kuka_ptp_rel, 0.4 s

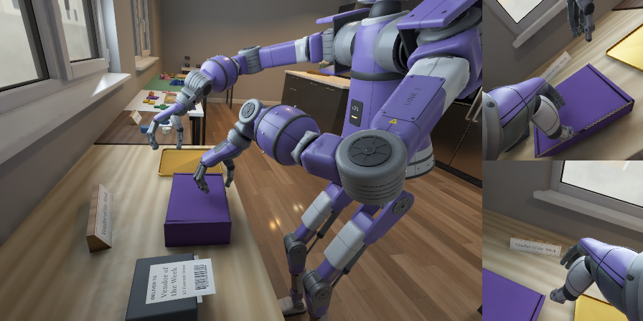R joints 88 42 -91 86 53 -42 68, 591 -128 165, -2 32 -95, 100 -4 -3, 56, tips 15 11 125, 21 82 126, 4 80 125, -12 81 122. L joints 62 28 -73 108 21 -83 70, 450 30 114, -8 0 -100, -100 4 8, 46, tips 15 -16 124, 21 -78 126, 4 -77 125, -13 -73 122. Torso joints 497. Camera 535 592 461, -23 -87 -43, -97 21 10

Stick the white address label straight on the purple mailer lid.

R: PTP_REL {A1 7.69, A2 3.20, A3 -3.85, A4 11.55, A5 1.78, A6 -16.55, A7 0.28}
R: GRIP(42.3)
R: SET_thumb({thumb_x 0.1, thumb_y 3.5, thumb_z 0.0})
R: SET_index({index_x 0.0, index_y -5.5, index_z 0.0})
R: SET_middle({middle_x 0.0, middle_y -6.0, middle_z 0.0})
R: SET_ring({ring_x 0.0, ring_y -7.0, ring_z 0.0})
L: PTP_REL {A1 -6.18, A2 13.54, A3 -1.21, A4 11.38, A5 -18.11, A6 7.26, A7 6.56}
L: GRIP(34.1)
L: SET_thumb({thumb_x 0.1, thumb_y -1.4, thumb_z 0.1})
L: SET_index({index_x 0.0, index_y 2.8, index_z -0.1})
L: SET_middle({middle_x -1.0, middle_y 1.6, middle_z 0.0})
L: SET_ring({ring_x 0.0, ring_y 2.2, ring_z 0.0})
